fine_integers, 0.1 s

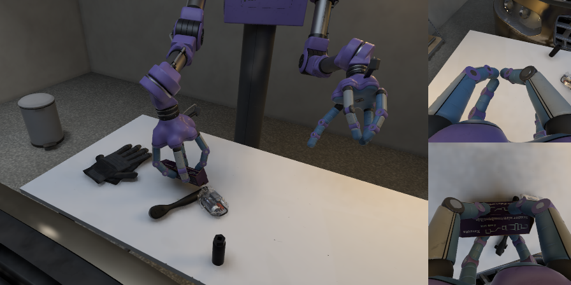R 758 -281 74, 5 23 -97, 99 15 8, 56, tips 0 -39 178, 37 -1 178, -1 37 178, -37 0 177. L 810 171 244, 84 -14 -53, 25 -76 60, 10, tips 0 15 179, 15 0 179, 0 -15 179, -140 0 161. Camera 1471 -210 623, -85 1 -53, -1 100 4
75755,-28084,7416,-19538,-22880,-3136,5589,0,-3863,17765,3712,-134,17787,-89,3686,17761,-3678,41,17737,80951,17106,24371,23021,7354,11891,1027,0,1498,17907,1493,1,17884,1,-1489,17885,-13983,-2,16067

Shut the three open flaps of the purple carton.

75809,-28090,8617,-19537,-22875,-3139,4082,0,-3074,17465,2812,566,17387,711,2886,17461,-2890,-630,17446,81002,17096,24370,23021,7354,11890,1055,0,1436,17933,1547,1,17910,1,-1541,17910,-14008,-2,16049
